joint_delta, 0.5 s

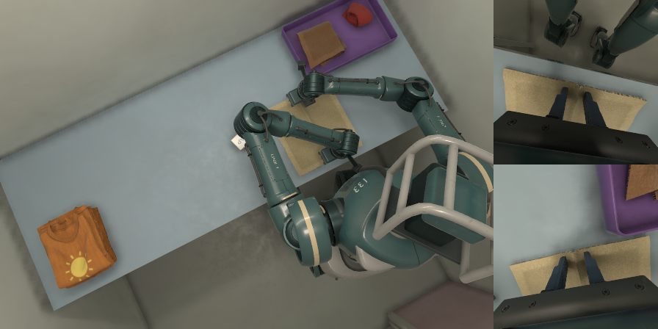R joints 68 3 -83 78 60 -86 61, 473 63 816, 14 4 -99, 21 -98 -1, 31. L joints 89 11 -114 125 75 -72 -51, 247 10 816, 0 1 -100, -21 98 1, 30. Torso joints 363. Base. Camera 129 351 2061, 13 -4 -99, -25 -97 0

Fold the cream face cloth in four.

R498499498498498503500492 L499502498499500501497494 B500500500
